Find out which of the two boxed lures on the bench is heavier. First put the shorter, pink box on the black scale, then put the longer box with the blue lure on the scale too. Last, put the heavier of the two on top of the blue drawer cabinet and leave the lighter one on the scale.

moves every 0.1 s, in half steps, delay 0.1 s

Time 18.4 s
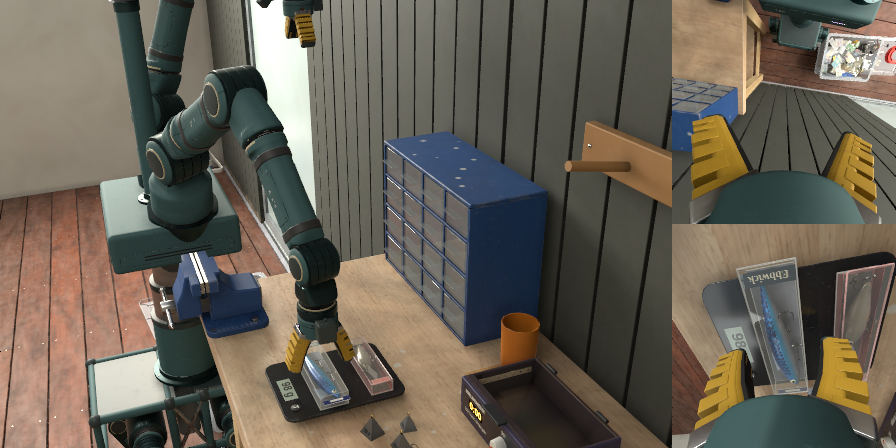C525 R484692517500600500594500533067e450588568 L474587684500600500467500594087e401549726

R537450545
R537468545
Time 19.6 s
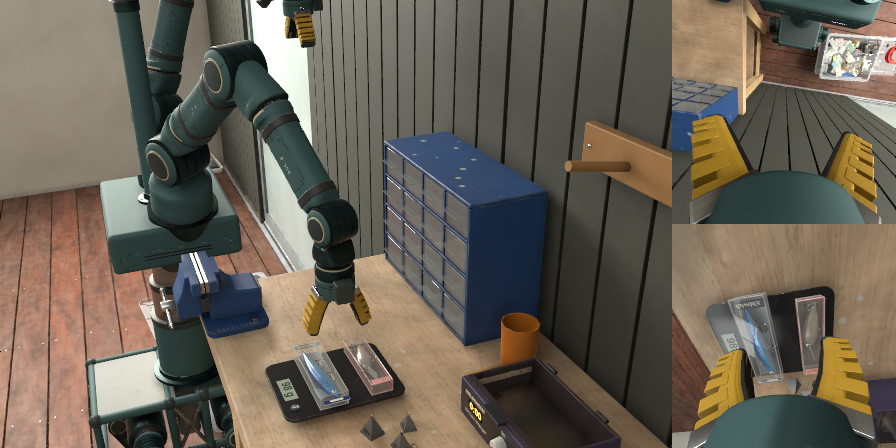C525 R492682527500600500594500533067e450579576 L474587684500600500467500594087e401549726

R463532452
R460554449
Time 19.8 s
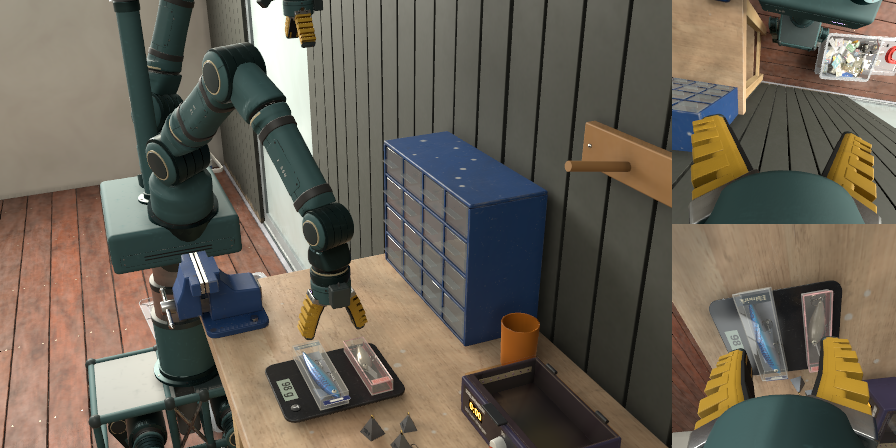C525 R489683523500600500594500533067e450580575 L474587684500600500467500594087e401549726

R473570465
R490570487
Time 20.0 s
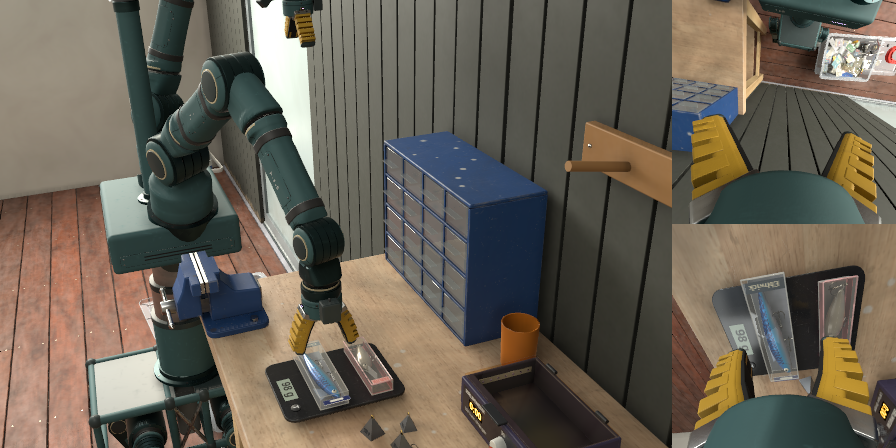C525 R485688518500600500594500533067e449584571 L474587684500600500467500594087e401549726

R500558500
R501540501
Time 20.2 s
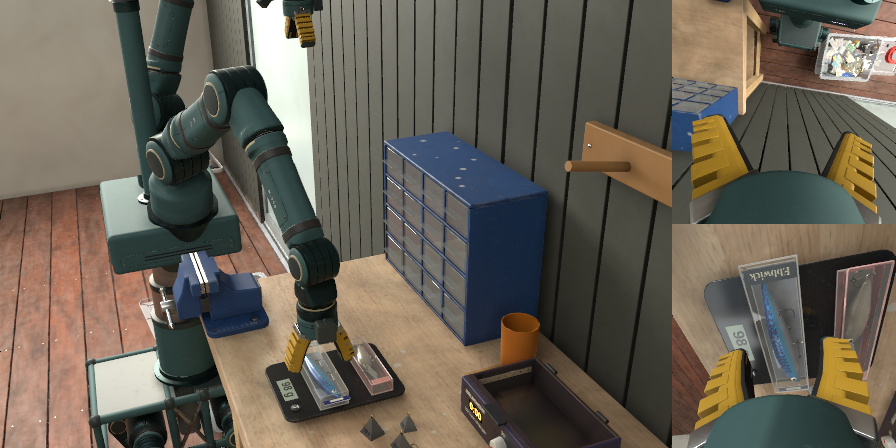C525 R484696516500600500594500533067e451589568 L474587684500600500467500594087e401549726

R500522500
hold
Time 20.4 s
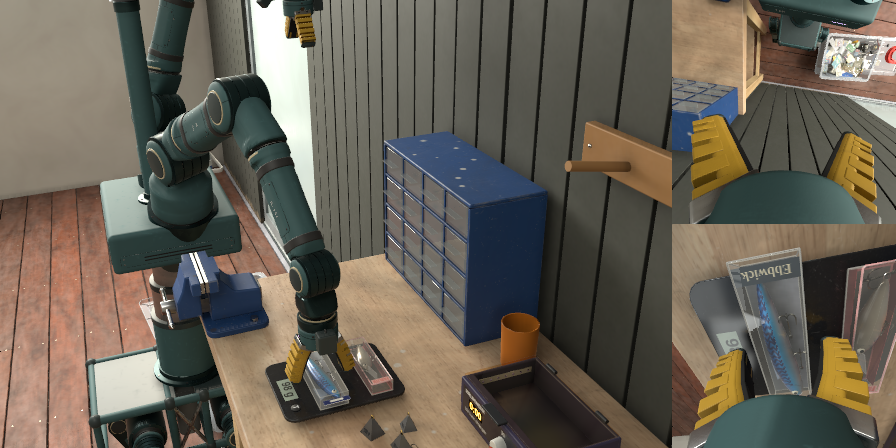C525 R484700516500600500594500533067e452592566 L474587684500600500467500594087e401549726

hold
R501500501500500500460
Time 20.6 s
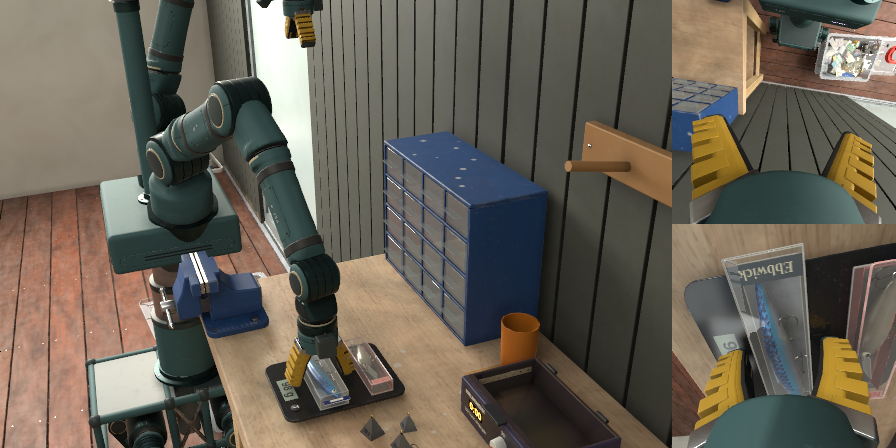C525 R484701516500600500594500533067e452592566 L474587684500600500467500594087e401549726

R500500500500500500460
R500500500500500500460
hold
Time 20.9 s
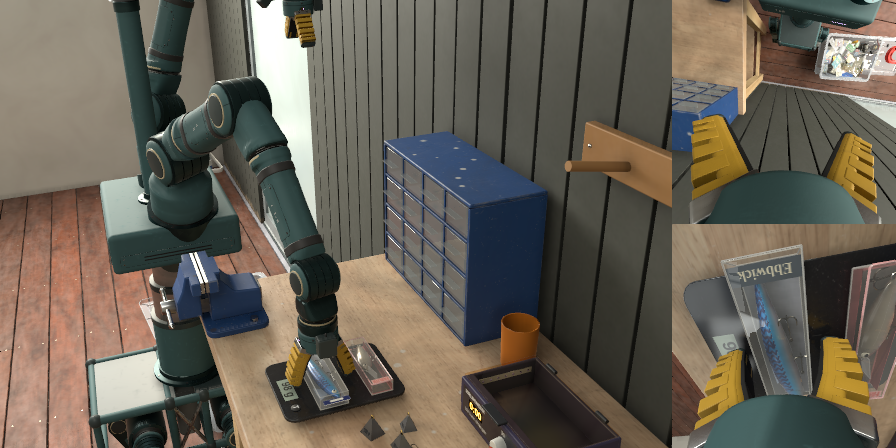C525 R484701516500600500594500533067e452592566 L474587684500600500467500594087e401549726

R500500500500500500460
R500500500500500500460
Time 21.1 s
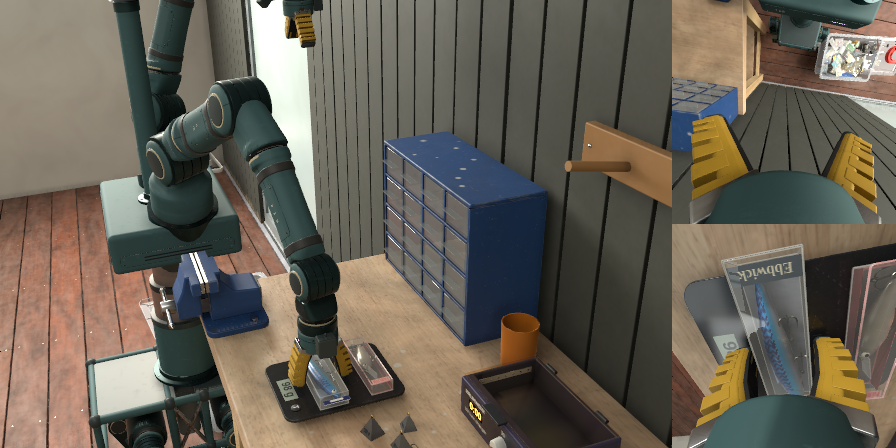C525 R484701516500600500594500533050e452592566 L474587684500600500467500594087e401549726

R500500500500500500490
R500500500500500500490
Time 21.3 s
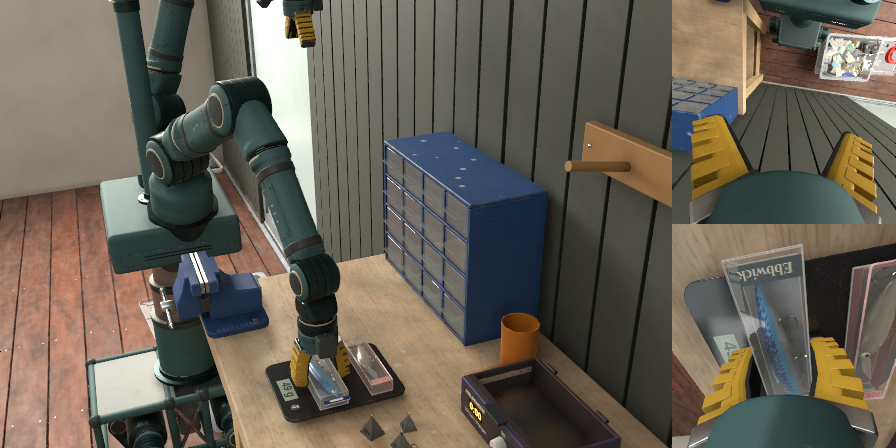C525 R484701516500600500594500533049e452592566 L474587684500600500467500594087e401549726

R500500500500500500490
hold
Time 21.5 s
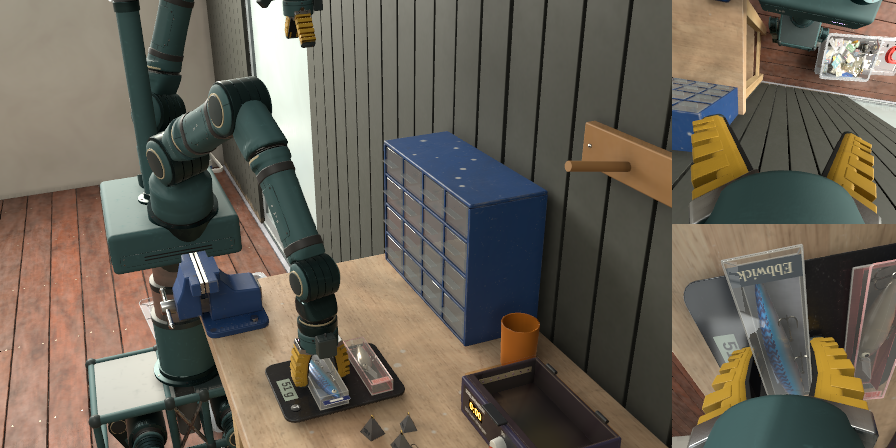C525 R484701516500600500594500533049e452592566 L474587684500600500467500594087e401549726

hold
hold
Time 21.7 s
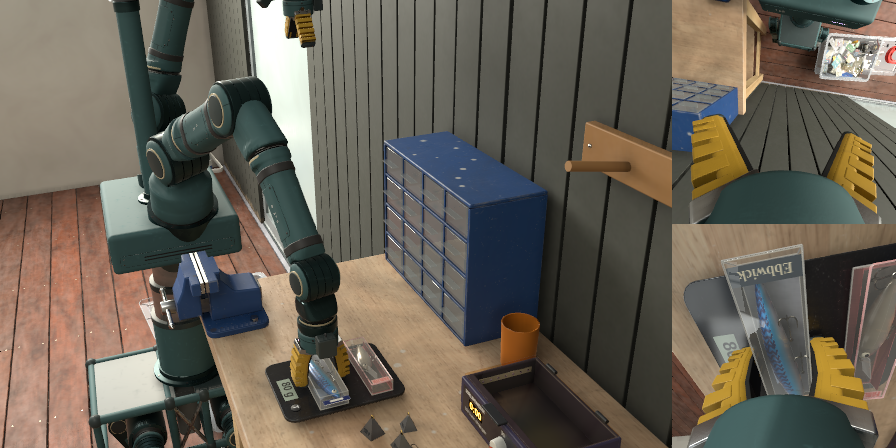C525 R484701516500600500594500533049e452592566 L474587684500600500467500594087e401549726

hold
R500478500
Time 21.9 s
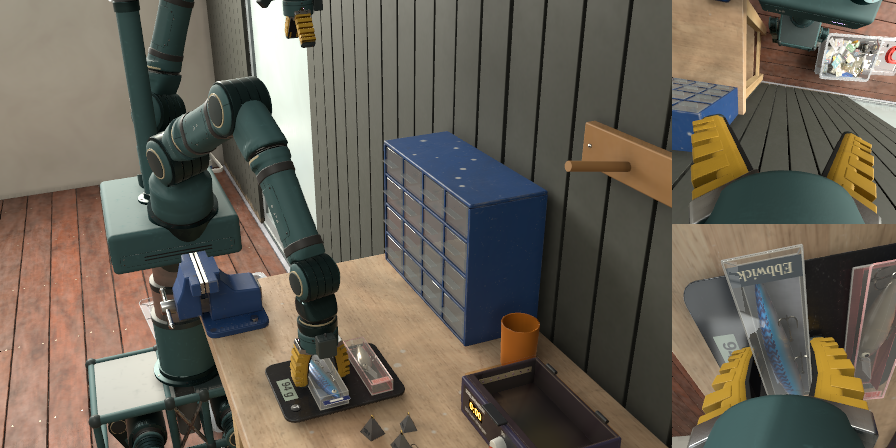C525 R484701516500600500594500533049e452592566 L474587684500600500467500594087e401549726

R501454501
R509426508
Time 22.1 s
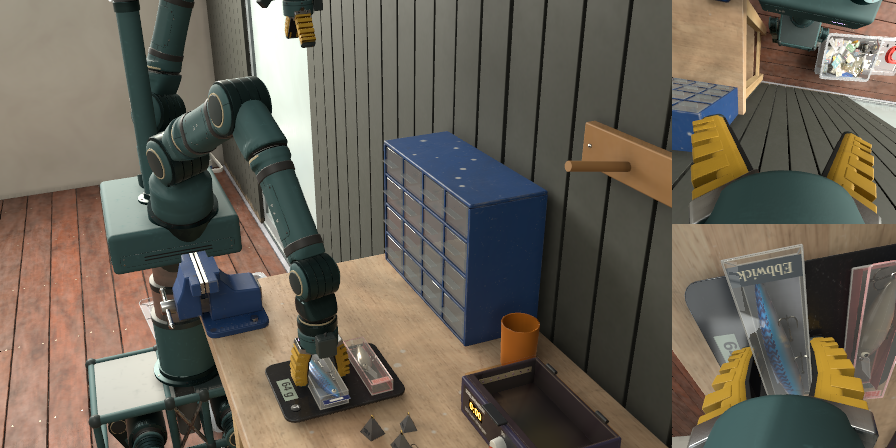C525 R484700516500600500594500533049e452591567 L474588684500600500467500594087e401549726

R516412518
R527404527
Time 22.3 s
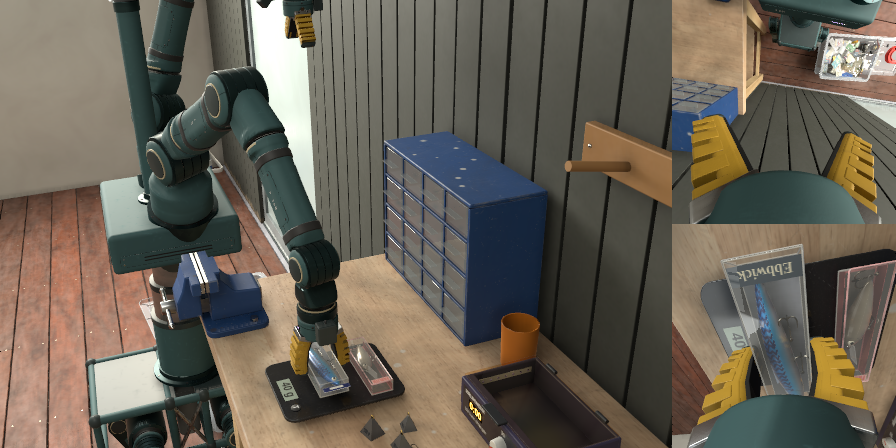C525 R484693517500600500594500533049e450587569 L474587684500600500467500594087e401549726

R536406535e483448537
R544408544
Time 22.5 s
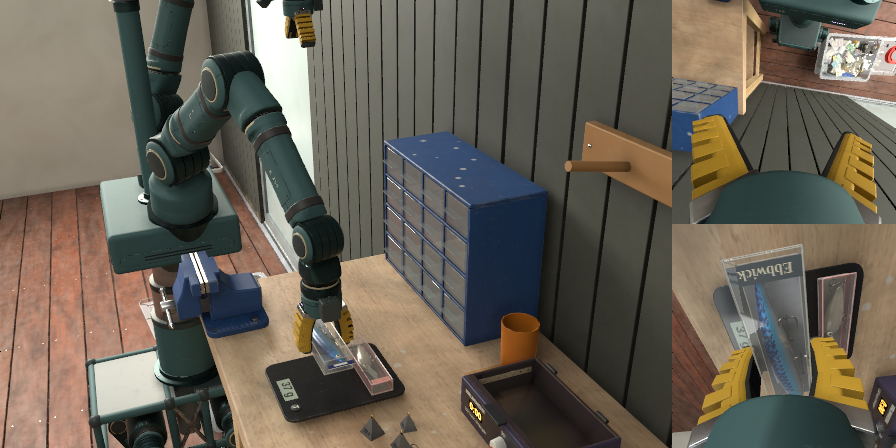C525 R486685518500600500594500533049e449581573 L474587684500600500467500594087e401549726

R547416546
R551418551
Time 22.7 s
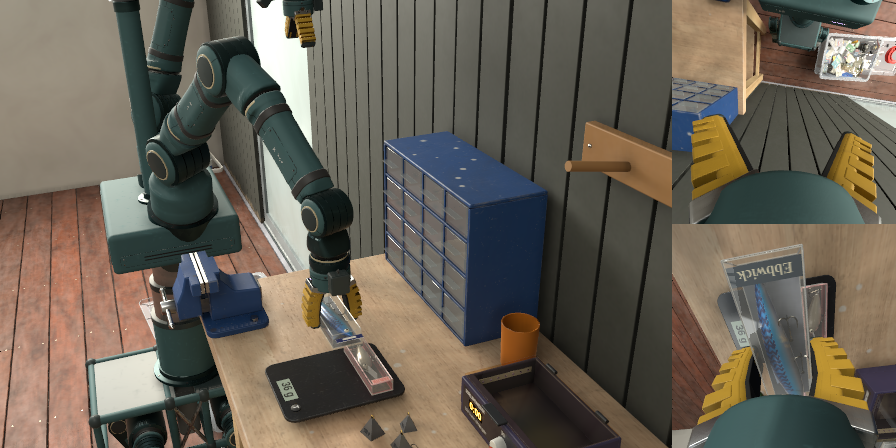C525 R491673524500600500594500533049e447575577 L474587684500600500467500594087e401549726

R553420552
R554420553
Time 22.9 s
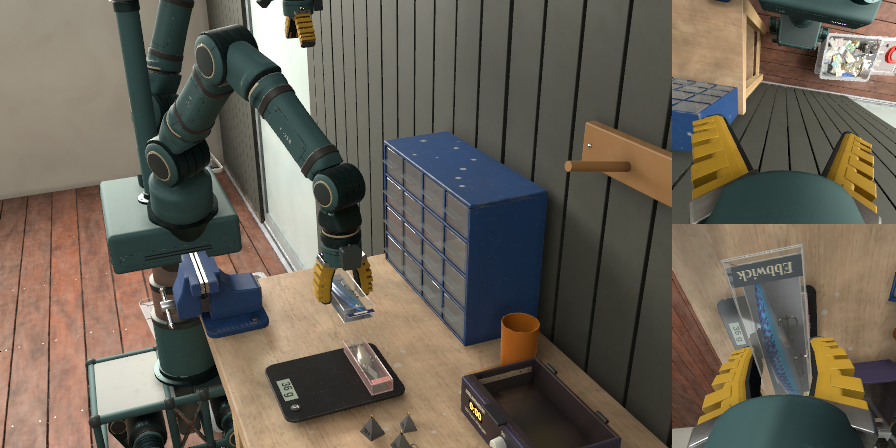C525 R497664529500600500594500533049e446571581 L474587684500600500467500594087e401549726

R553424552
R554424551
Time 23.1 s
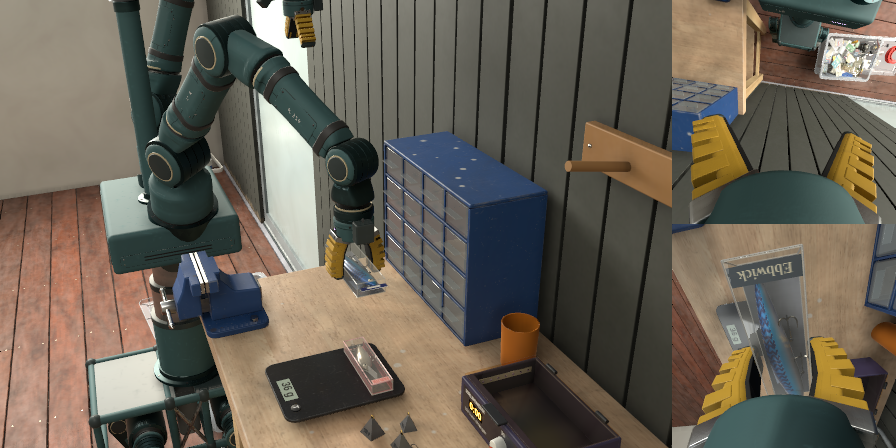C525 R502655535500600500594500533049e446568585 L474588684500600500467500594087e401549726

R557422553
R555422555
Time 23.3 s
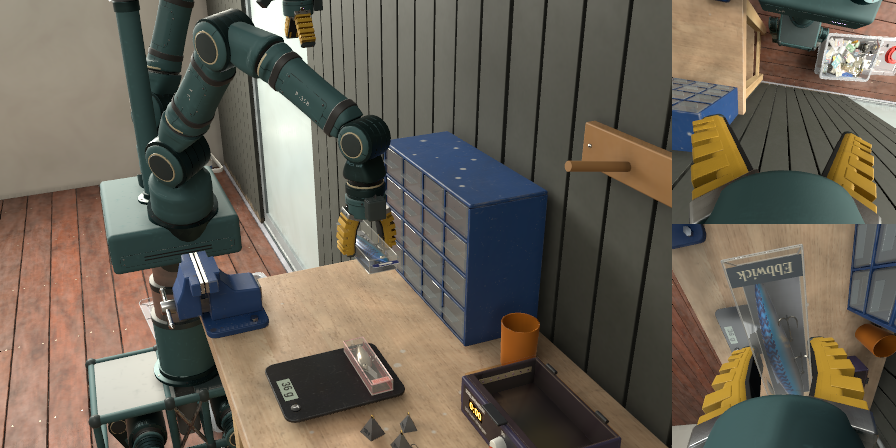C525 R508647540500600500594500533049e446566588 L474587684500600500467500594087e401549726

R555426555
R560428559
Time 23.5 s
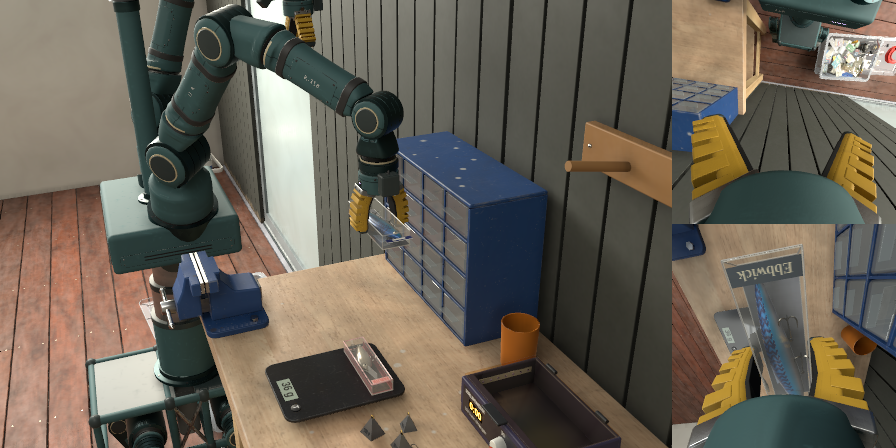C525 R514639546500600500594500533049e446565590 L474587684500600500467500594087e401549726

R563436562
R565446565
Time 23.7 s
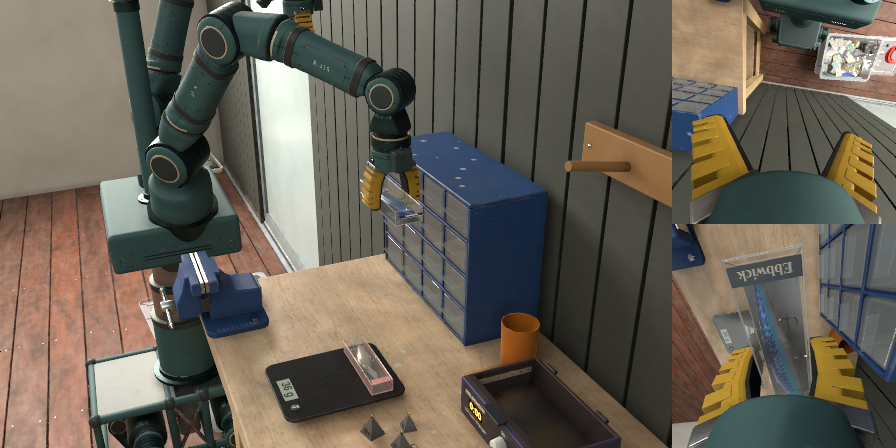C525 R520631552500600500594500533049e447565592 L474587684500600500467500594087e401549726

R570452569
R573464572
